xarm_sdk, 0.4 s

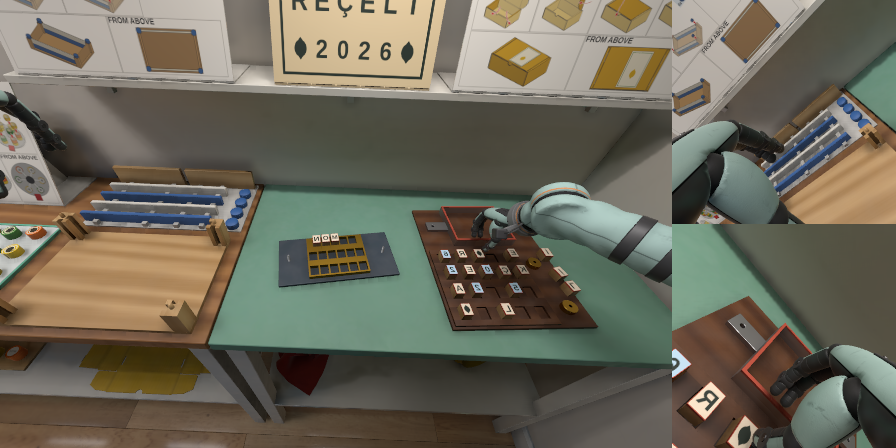R 577 -412 55, 0 0 -100, 100 -9 0, 30, tips 12 18 105, 20 61 106, 6 60 105. L 523 303 328, 0 0 -100, -100 0 0, 81, tips 13 10 103, 18 -89 104, 3 -90 105. Base. Camera 207 -12 509, 70 -11 -70, -13 -99 3
right.set_servo_cartesian([576.8, -412.5, 54.9, 180.0, 0.0, 84.8])
right.set_gripper_position(314)
right.move_thumb(12.5, 18.0, 104.7)
right.move_index(20.5, 60.9, 105.9)
right.move_middle(5.6, 60.0, 105.4)
left.set_servo_cartesian([523.1, 302.7, 328.4, 179.9, 0.3, -89.9])
left.set_gripper_position(850)
left.move_thumb(12.7, 10.3, 103.3)
left.move_index(17.8, -89.0, 104.3)
left.move_middle(3.4, -89.5, 105.2)
base.move(0.0, 0.0, 0.0)

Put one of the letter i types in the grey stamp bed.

right.set_servo_cartesian([557.0, -507.5, 54.4, 179.8, -0.1, 82.8])
right.move_thumb(12.6, 17.4, 104.7)
right.move_index(20.5, 61.0, 105.8)
right.move_middle(5.5, 60.0, 105.4)
left.set_servo_cartesian([523.1, 302.5, 328.5, 179.9, 0.3, -89.9])
